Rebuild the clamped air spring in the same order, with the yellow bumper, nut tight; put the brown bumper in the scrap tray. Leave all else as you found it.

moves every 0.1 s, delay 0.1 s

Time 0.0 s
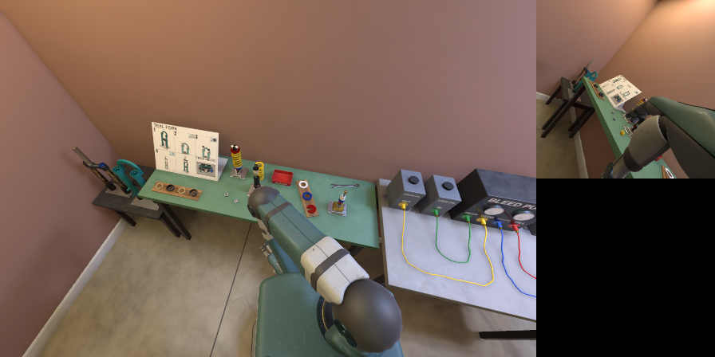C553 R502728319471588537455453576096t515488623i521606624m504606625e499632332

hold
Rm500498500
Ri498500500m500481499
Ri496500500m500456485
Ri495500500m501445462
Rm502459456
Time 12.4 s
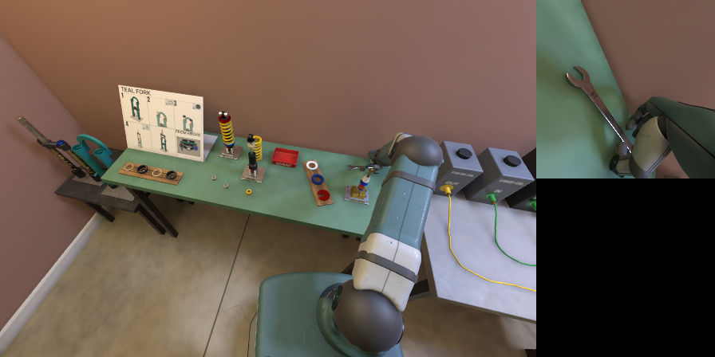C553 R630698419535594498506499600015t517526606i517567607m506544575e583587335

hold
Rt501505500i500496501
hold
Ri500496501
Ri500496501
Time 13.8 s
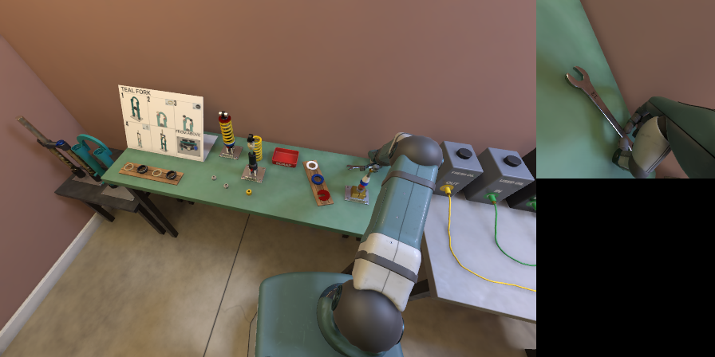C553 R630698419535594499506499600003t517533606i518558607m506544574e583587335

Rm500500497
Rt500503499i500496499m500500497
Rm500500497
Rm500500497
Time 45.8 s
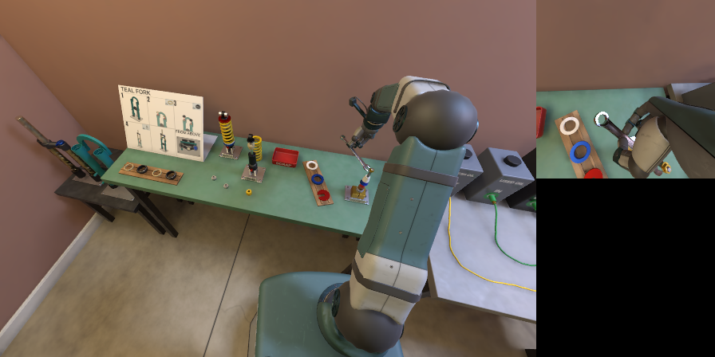C553 R581648401451585482572551546001t518534607i519555608m507545563e563551318

hold
R501500499
R502500498
R503501498
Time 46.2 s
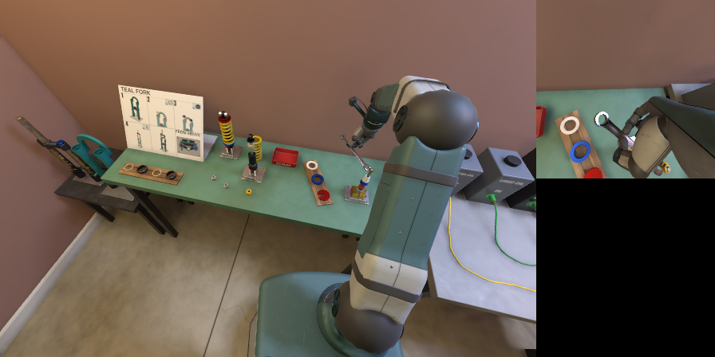C553 R582648401451585482572551546001t518534607i519555608m507545563e563551318

hold
hold
R501500498
hold
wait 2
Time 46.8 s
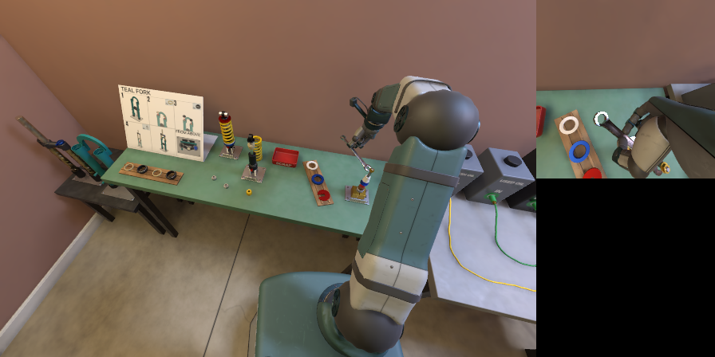C553 R582648401451585482572551546001t519534607i519555608m507545563e563551317

R499499501500499500500
R496498503
R494496504
R494495504
hold
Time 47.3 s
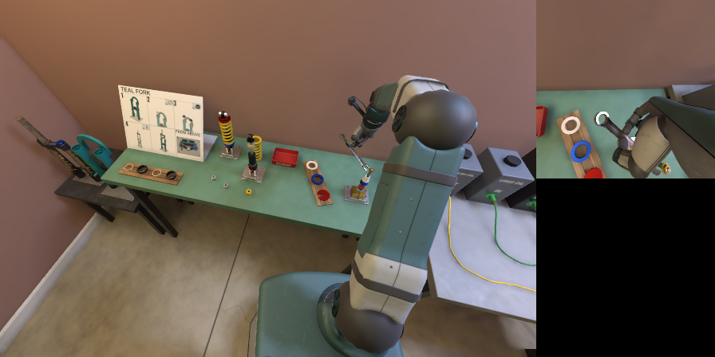C553 R580647402451585481572551547001t518534607i519555608m507545563e563551318

R499499501
hold
hold
hold
hold
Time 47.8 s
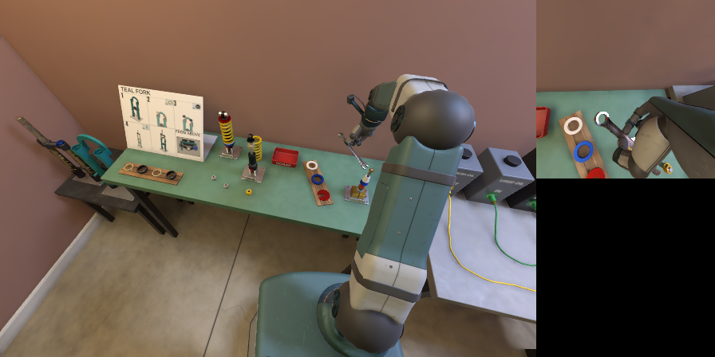C553 R580647402451585481572551547001t518534607i519555608m507545563e562551318

R501499500
R502498499500499500500
R503497497
R503497497
R503498497
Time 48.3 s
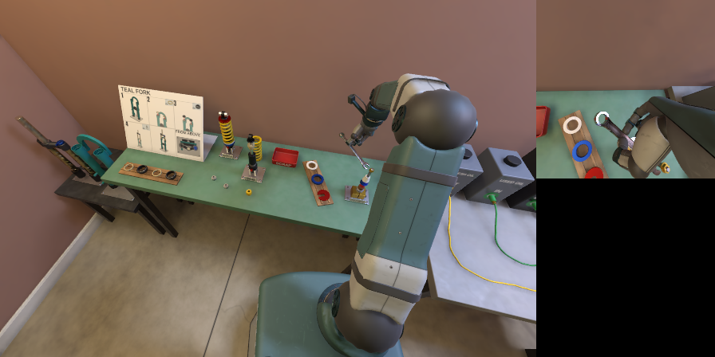C553 R581646402451585481572551548001t518534607i519555608m507545563e563550318

R503499498
R503499498
R503499497
R503500497
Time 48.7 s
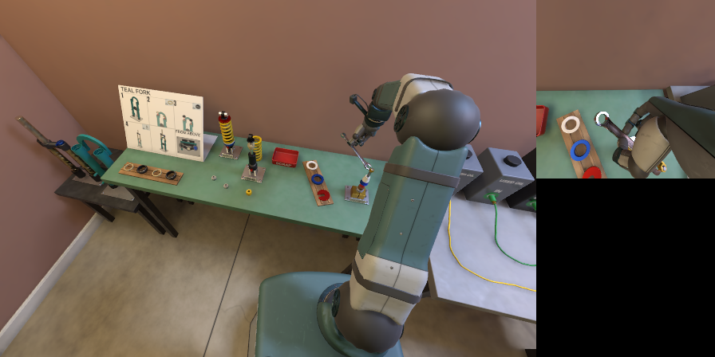C553 R582645401452585481572551548001t518534607i519555608m507545563e563550317

R503501498500500500500
R503502498
R503502497
R503502497
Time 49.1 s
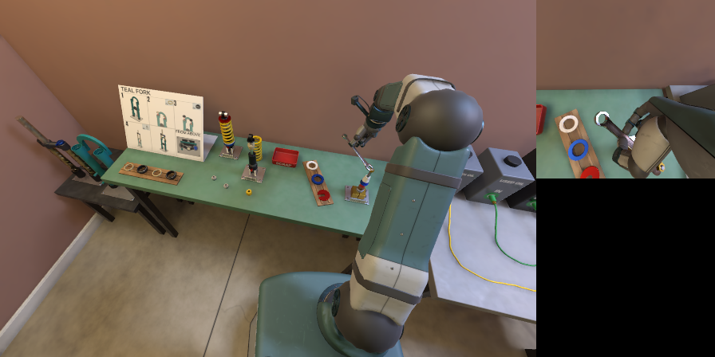C553 R583646400452586481572551548001t518534607i519555608m507545563e563550316

R503502497
R503502497
R503501497
R503501496
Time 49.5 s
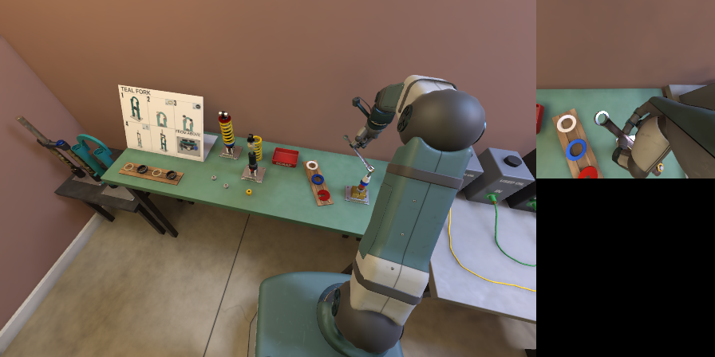C553 R584647399452586481572551548001t519534607i519555608m507545563e564550316

R503501496
hold
hold
hold
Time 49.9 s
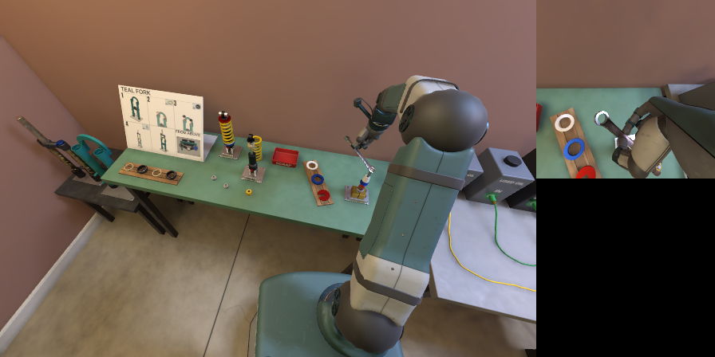C553 R585647398452586481572551547001t519534607i519555608m507545563e564549316

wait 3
R497501497500495499500
R494501494500490499500
R492501493500488498500
R490502491500488498500
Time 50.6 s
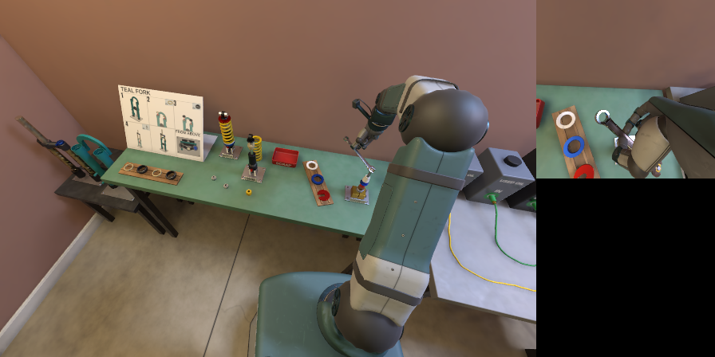C553 R584647397455586477568550554001t519535606i519557608m507545563e563549315

R489502489499488498500
R489502489499488498500
R490502489500487498500
R490502488500486498500
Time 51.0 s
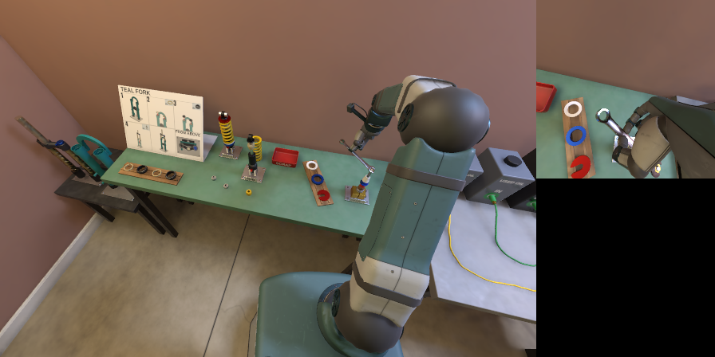C553 R580648394462587469558548565001t519535606i519557608m507545563e561547313

R490502487500485498500
R490503486500483497500
R491503485500482497500
R493502485500483497500
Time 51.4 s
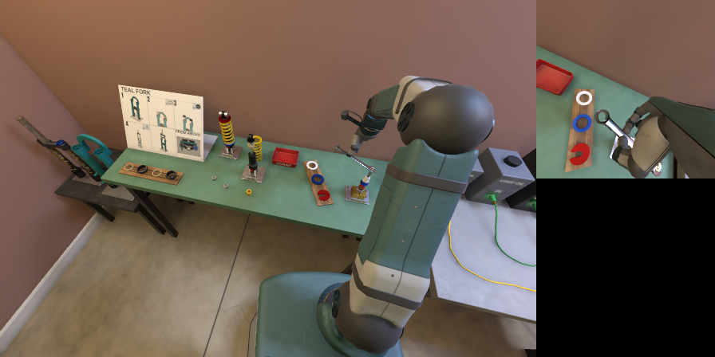C553 R577649389473589462543546577001t519535606i519556608m507545563e559544311

R494502486501483497500
R495502487501484497500
R497501492500491498500
hold
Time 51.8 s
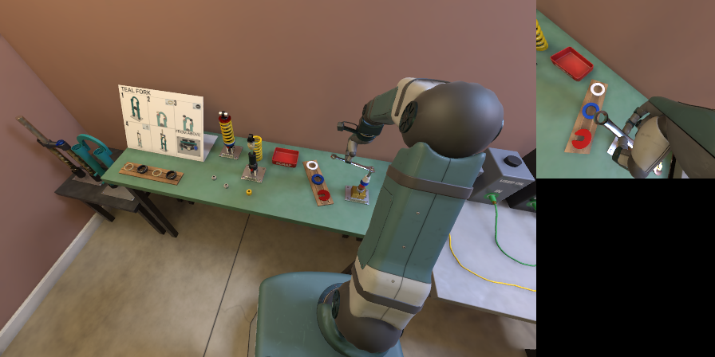C553 R575650383487590458526544586001t519534606i519556608m507545563e558542308

hold
hold
R501499500
hold
hold
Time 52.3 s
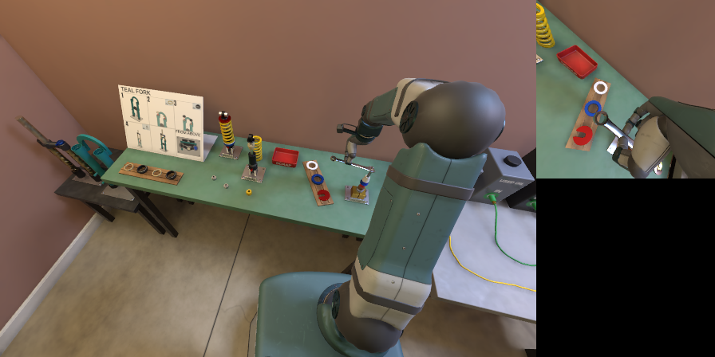C553 R575650383487590458526544586001t519534606i519556608m507545563e558542308

R494499500
R487498500500500501500
R480496499
R476495499500500501500
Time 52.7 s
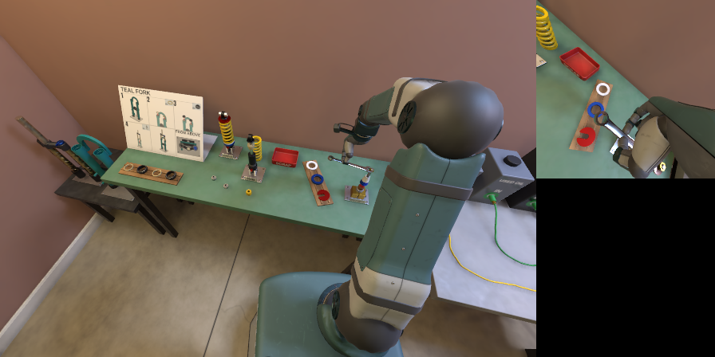C553 R570649383486590458525545586001t518534606i519556608m507545563e556541307

R476495499
R479495500500500501500
R487497500
hold
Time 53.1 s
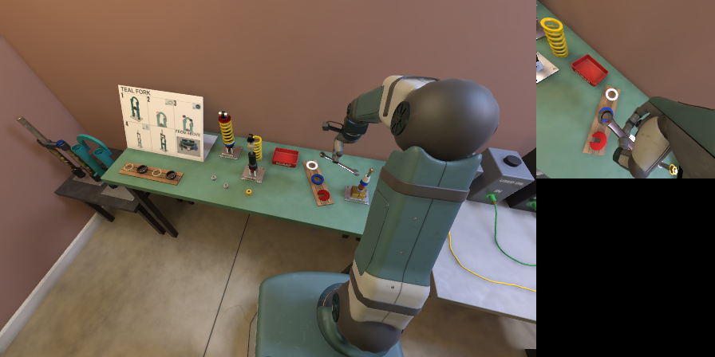C553 R561647383485589458525545586001t518535606i519556609m507545563e553540305

hold
R500500500
hold
hold
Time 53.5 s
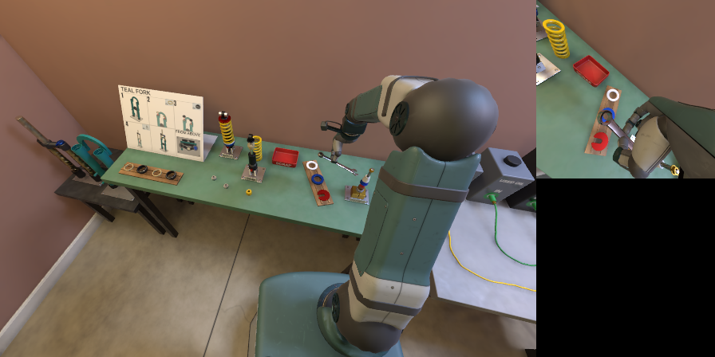C553 R561647383485589458525545586001t518535606i519556609m507545563e553540305

hold
R504507507500501500500
R508515515
R512523525500501500500
R514528532500502500500
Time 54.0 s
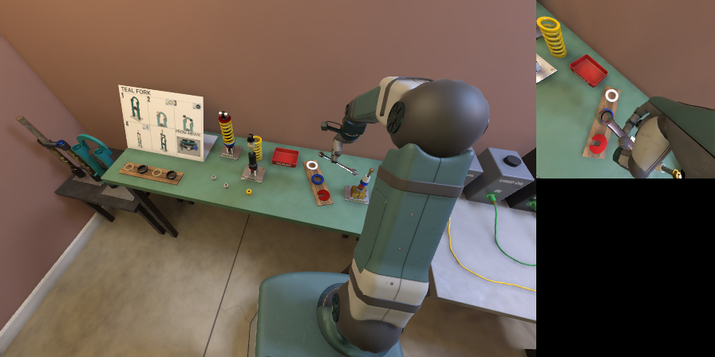C553 R563651387485589457526545585001t518535606i519556609m507545563e554545312

R516532535500502500500
R518533536501502500500
R518534537501502500500
R518532536503503500500
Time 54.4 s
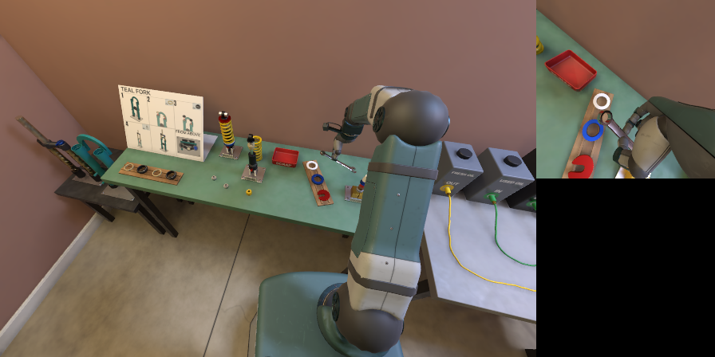C553 R570665402483589458528546584001t518535606i519556609m507545563e559560328

R521525534512507498500
R526516531523512497500
R528508526532516497500
R526505522535516498500
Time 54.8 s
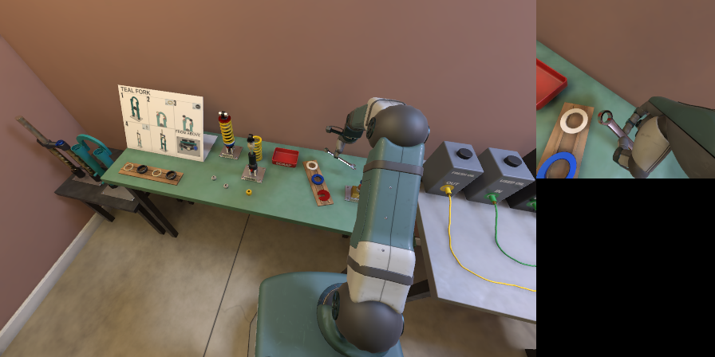C553 R580675417482596480540526588001t518535606i519556609m507545563e563565331

R518512513524511499500
R508521504510504499500
R502522500503501499500
R501518499
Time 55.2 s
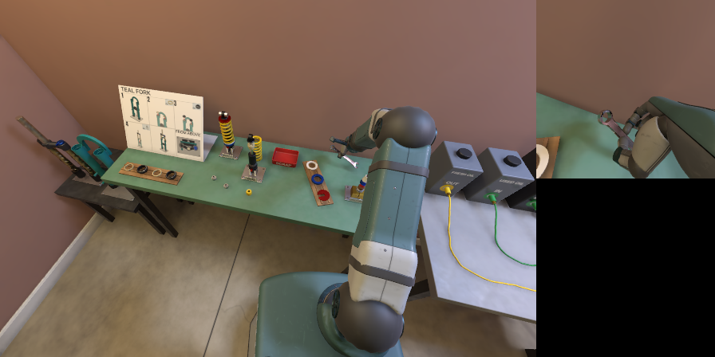C553 R585682423483598510552501586001t518535606i519556609m507545563e565569332

R501515499
R501514500
R500515500i500493497
R500515500
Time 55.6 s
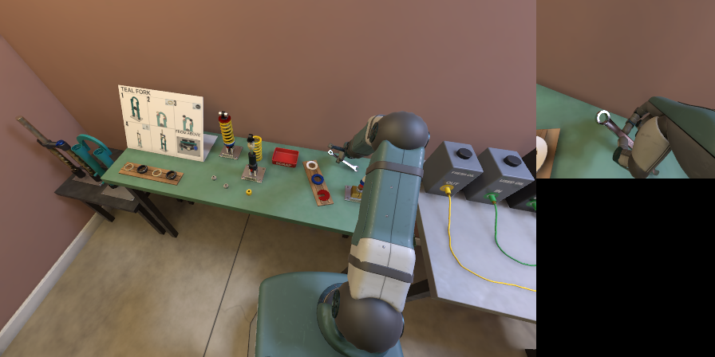C553 R586689423483598510552500586001t518534606i519556609m507545563e566573335

R500515500
R500515500t500504499i501495497
R500515500i501496498
R500511500t499501503i500500501m499499511
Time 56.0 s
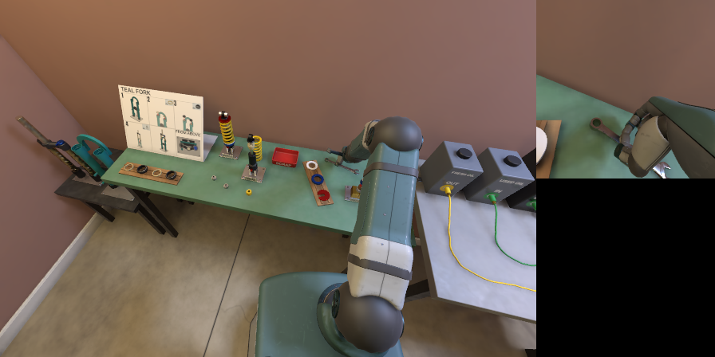C553 R586696423483598510552500586000t519540604i519551606m507545563e567578337

Rt499502502
hold
R500501499500500500500t500501501m500500503
Rt500501499i500497498
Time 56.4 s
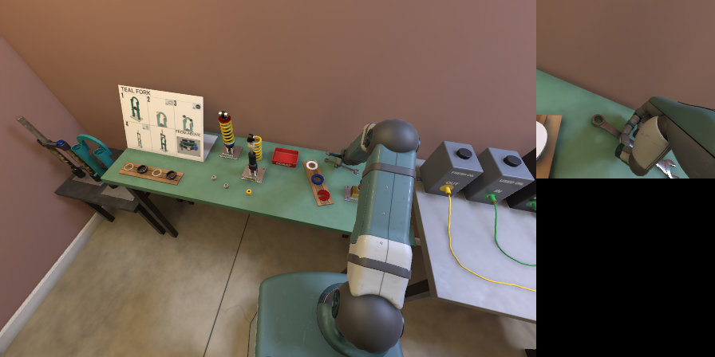C553 R586697423483598510552500586000t518541606i519552608m506543574e567578337

R500500500t500503498i501495497m500500497
Rt500505497i501493496m500500497
Rm500500497
Rm500500497
Rm500500497
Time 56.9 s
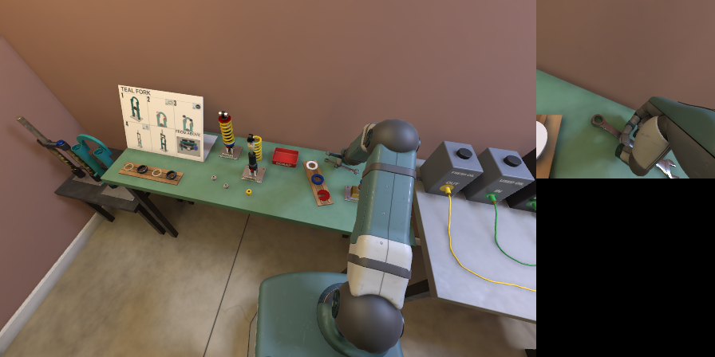C553 R586697423483598510552500586000t518540606i519552608m506543570e567578337

hold
Rt501503498i501497497
Rt500496501i500505499m500500502
Rt500491500i499512500m500499504
Rt499490501i498513501
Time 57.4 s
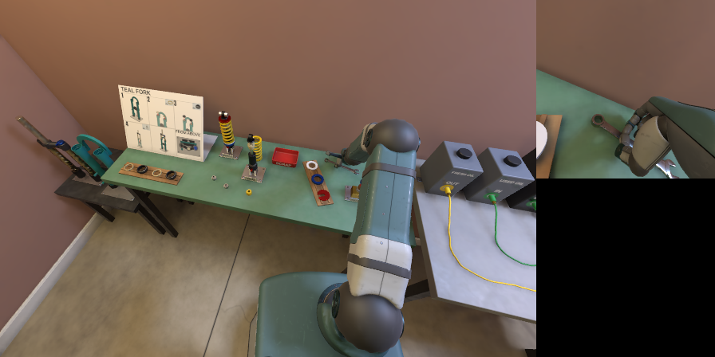C553 R586697423483598510552500586000t518537606i519556607m506543570e567578337

Rt499491501m500500502
Rm500501502
Rt500498500
Rm500501502
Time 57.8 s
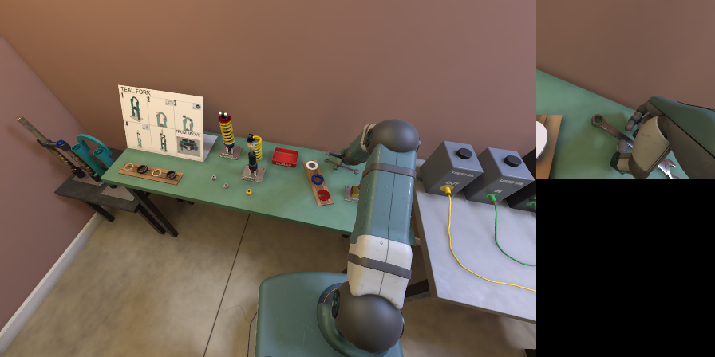C553 R586697423483598510552500586011t517529606i517566608m506544574e567578337

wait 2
R500492500
R500481500
R501470495500506504500
R503462487499513510500
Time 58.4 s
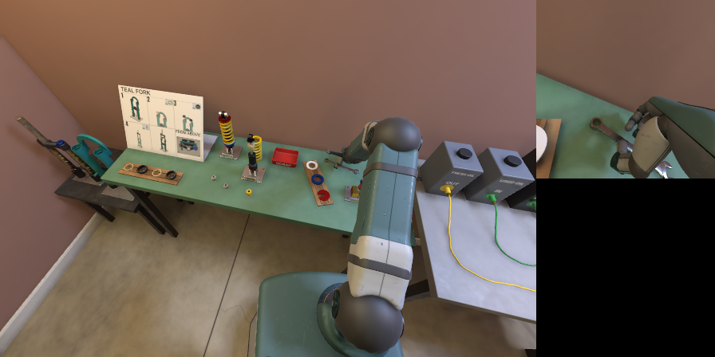C553 R586692423482598511553500585011t517529606i517566608m506544574e566573335

R505457479498521515500
R506455474497527519500
R505454471497531520500
R505454470497532520500
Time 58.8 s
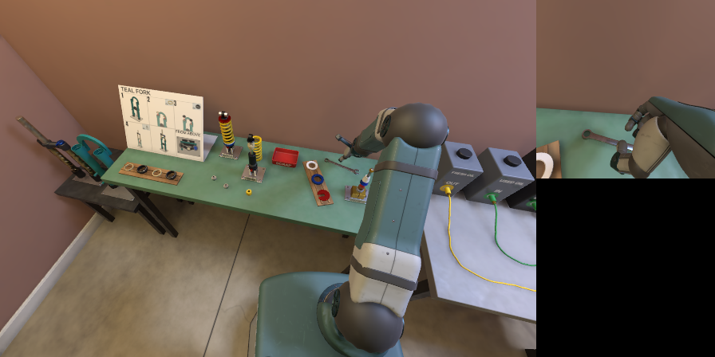C553 R587673414465592518576517563011t517529606i517566608m506544574e566557323

R505454470497533519500
R505454470496533519500
R505454469496533518500
R504455469496533516500
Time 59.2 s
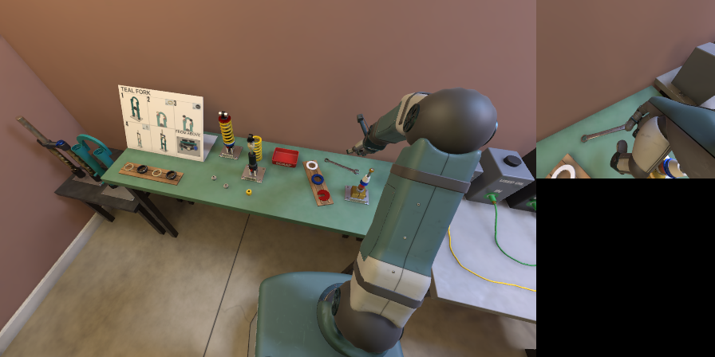C553 R588653402453581536588542520011t517529606i517566608m506544574e562543307

R504463471496536517500
R505474474495539517500
R507490478494542517500
R509503482493544516500
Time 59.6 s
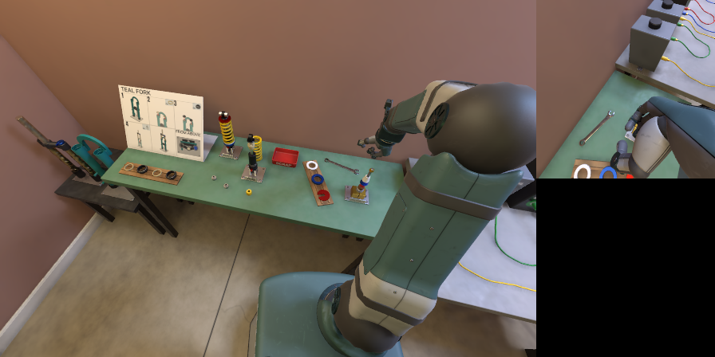C553 R590639391460572556573563472011t517529606i517566608m506544574e560537297

R509511485493544514500
R509512486492545512500
R508512485491545511500
R508512486491545509500
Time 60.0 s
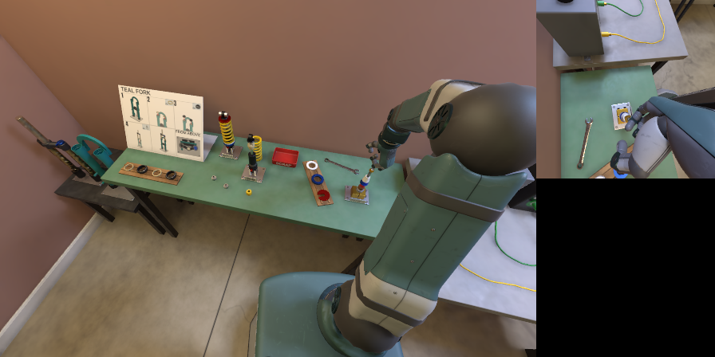C553 R595643384488573567525568431011t517529606i517566608m506544574e561538300

R507516490492537506500
R505521493494525503500
R503523496497514502500
R501520499
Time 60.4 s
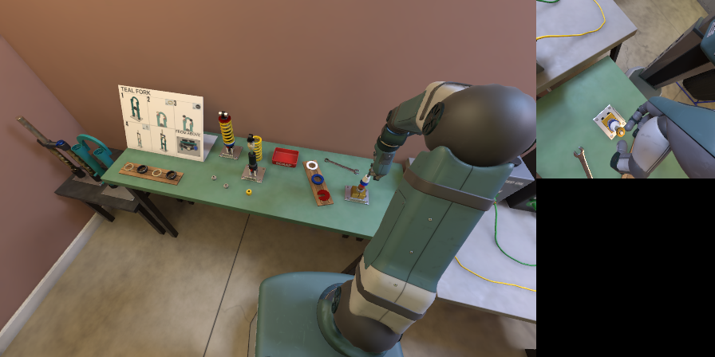C553 R598651380513580559483560422011t517529606i517566608m506544574e564542305

R500513500
hold
R500501499
hold
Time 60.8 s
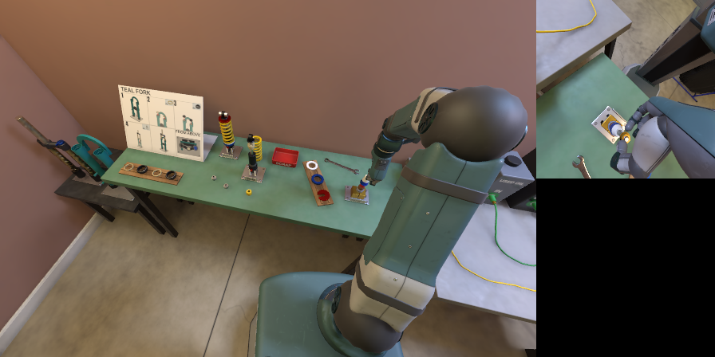C553 R599655379514580559482560422011t517529606i517566608m506544574e564543307

R500500500500500500500
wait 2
Rt500502500i500497500
Rt500505500i500495500
Ri501495500
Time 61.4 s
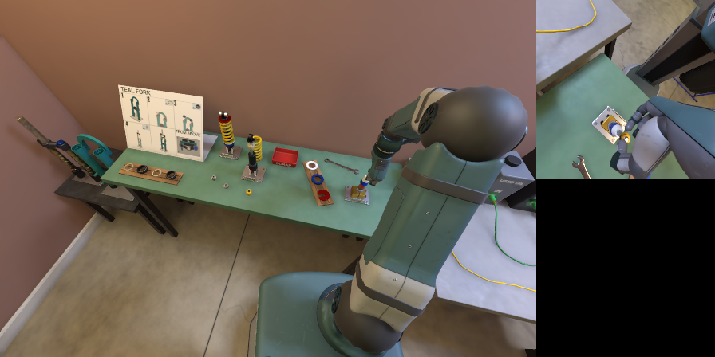C553 R599655379514580559482560422008t517531606i518563608m506544574e565543307

Ri501495500
Rt500497500i501495500
Ri500497500
Rt500501499i500498498m500500499
Rt501504498i501497497m500500497
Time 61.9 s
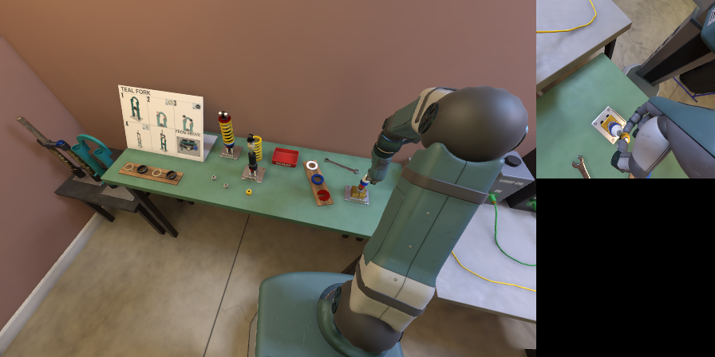C553 R599656379514580559482560422006t517530606i518558608m506544574e564543307

Rt501506498i501495497
Rt501505498m500500497
Rt500505498i500495498m500500497
Rt501506497i501494498m500500497
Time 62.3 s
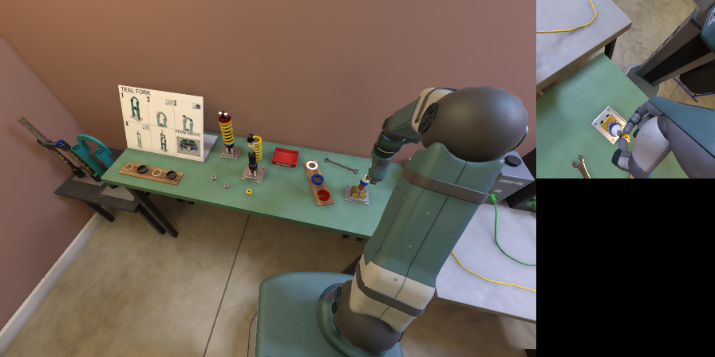C553 R599655379514580559482560422004t518532607i519558607m506544570e564543307

Rm500500497
R499501501500491500500t501507496i501493497m500500497
R499501501500477500500m500500497
R500501501500464500500t500508495m500500497
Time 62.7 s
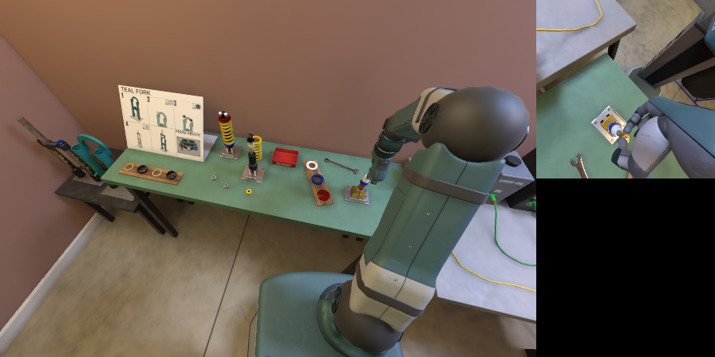C553 R598655380505580560494560420003t519533607i518558607m506544566e565543307

R501501501500454500500m500500497
R501501501500449500500
R501501501500448500500
R501501501500447500500
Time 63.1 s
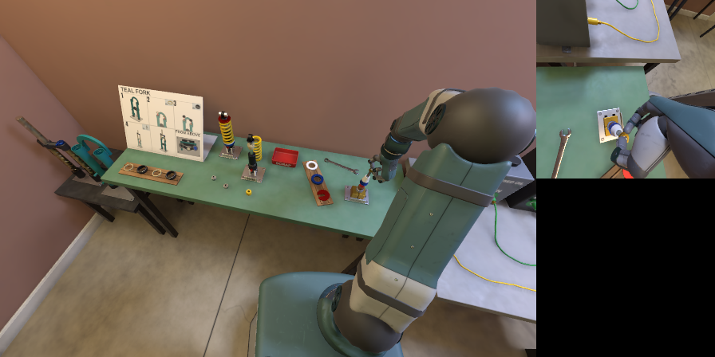C553 R598655379464580548547560436003t520533607i518558607m506544564e567543306

R500501501500446500500
R500501501500446500500t497507495m500501499
R500501501500446500500
R500501501500445500500
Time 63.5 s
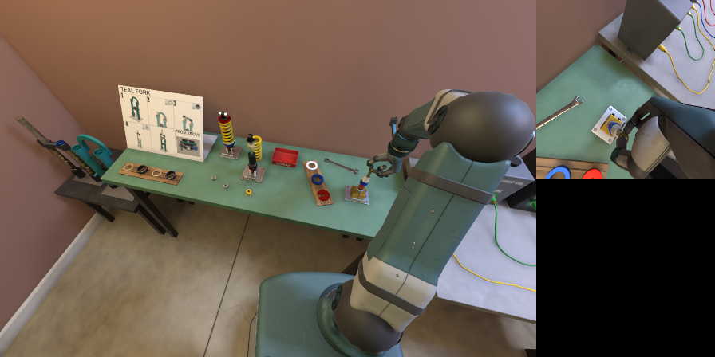C553 R598655378440580508579560489004t520533607i518558607m506545563e570546309

R499501501500443500500
R499501501500443500500
R499501500500442500500
R498501500500442500500
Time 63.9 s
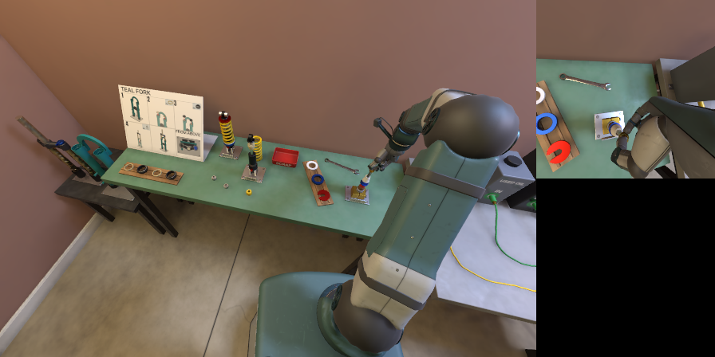C553 R598655378454580461561560551004t520533607i518558607m506545563e572550313

R498501500500441500500
R498501499500441500500
R499501499500441500500
R499501499500441500500
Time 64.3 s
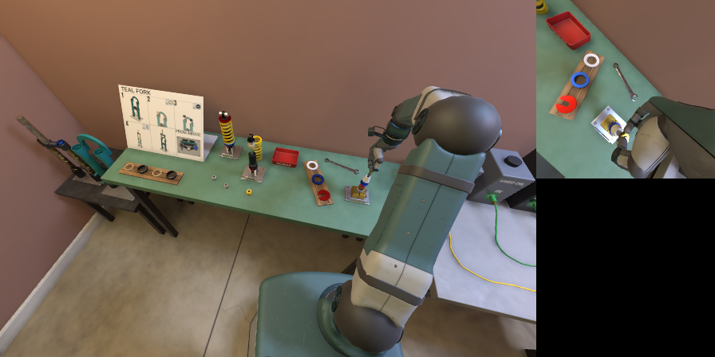C553 R599655378500580440500560580004t519533606i518558607m506545563e570552316

R499501498500440500500
R500501498500440500500
R500501498500441500500
R500501498500442500500
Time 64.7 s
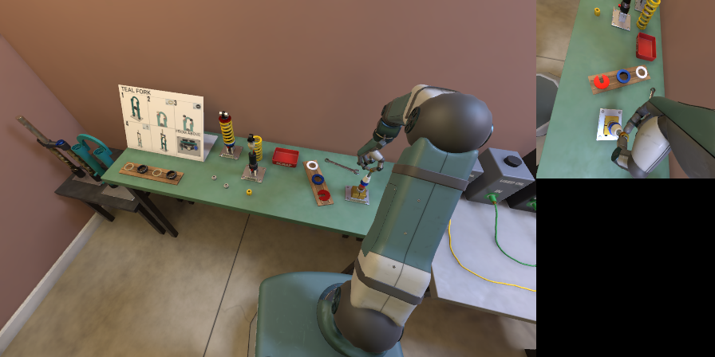C553 R599655379547580462438560551004t519533606i518558607m506545563e567550316

R501501498500442500500
R501501498500443500500
R502501498500443500500
R502501499499444500500
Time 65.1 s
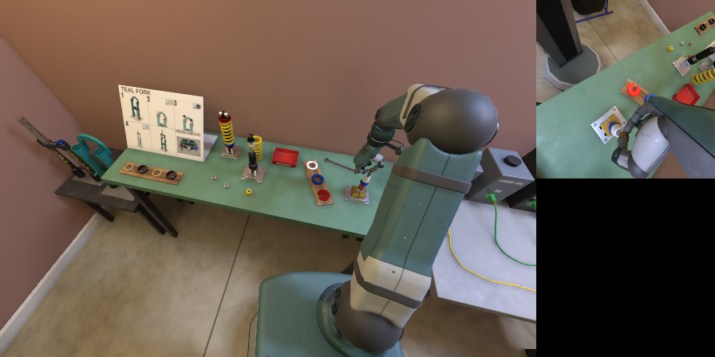C553 R599655379560580510421560488004t519533606i518559607m506545563e564547313

R502501499499446500500
R502501500500452500500
R502501500500461500500
R501501501500476500500
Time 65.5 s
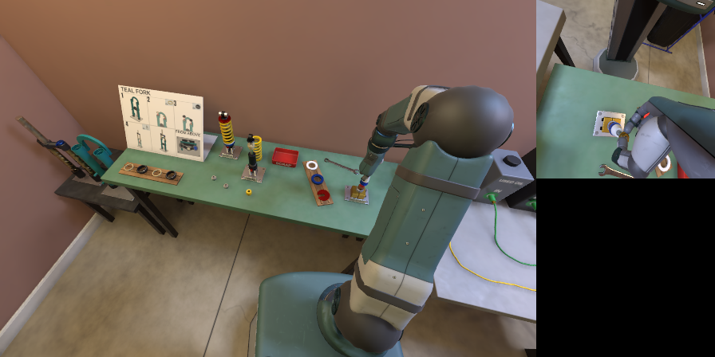C553 R599655380539580546448560440004t519533606i518558607m506545563e564544309

R501501502500490500500
Rt497507495i501492498
hold
R500500501
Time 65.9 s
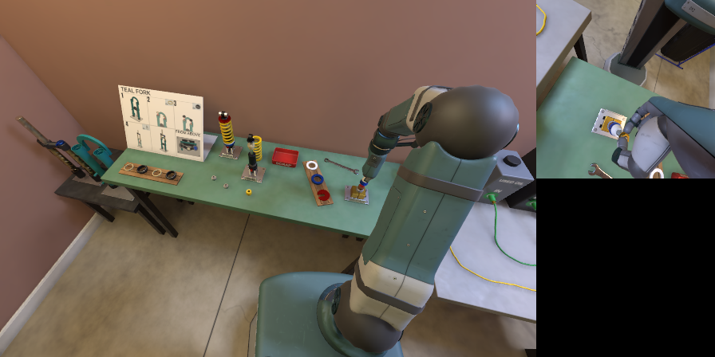C553 R599655380535580549453560435004t518533606i518558607m506545563e564544309

hold
hold
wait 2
R500500500
hold
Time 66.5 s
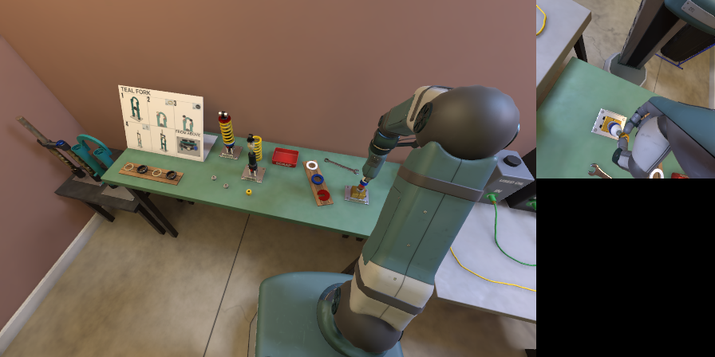C553 R598655379535580549453560435004t518533607i518558607m506545563e563544308

hold
hold
R500500500
hold
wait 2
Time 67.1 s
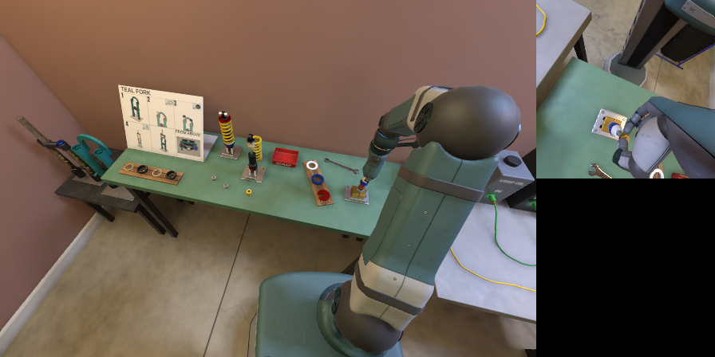C553 R599655379535580549453560435004t517533607i518558607m506545563e564543308

R499501502t499506496i501495498
R499501503500502500500t500502499i500498500
R499501504500513500500t500499500i500501500
R499501505500526500500t500496500i500503500
R500501505500539500500t500494501i499505500
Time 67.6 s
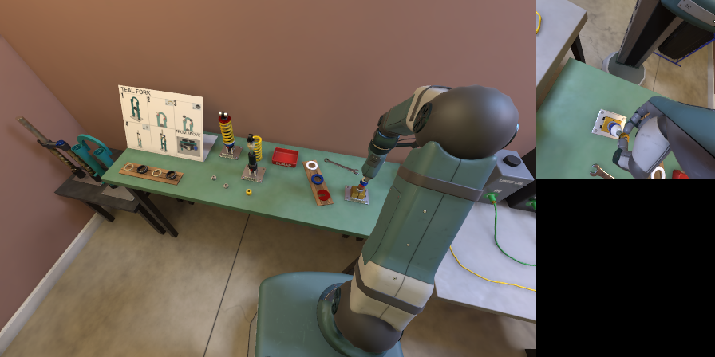C553 R599655380541580544445560442005t517532607i518559607m506545563e564544310

R500501505500549500500t500496500
R501501504500554500500t500499500
R501501503500555500500
R502500502500555500500i500501500m500499504
